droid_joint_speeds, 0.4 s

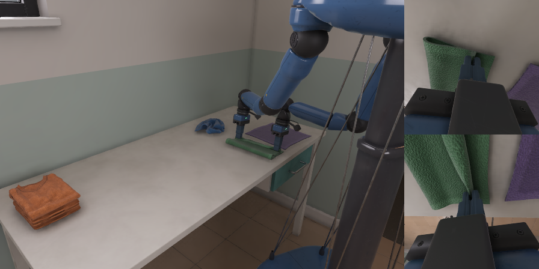R joints -34 6 93 10 -98 8, 391 36 829, -7 15 -99, 45 -88 -17, 4. L joints -11 32 55 -8 -93 38, 591 145 828, -8 15 -99, 45 -88 -17, 4. Torso joints 727. Base. Camera -706 913 1484, 84 -36 -40, -38 -92 2

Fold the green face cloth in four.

[0.01, 0.01, -0.01, -0.04, -0.02, -0.01, 0.72, 0.00, 0.01, -0.02, 0.04, 0.04, 0.00, 0.72, 0.000, 0.000, 0.000, 0.000]
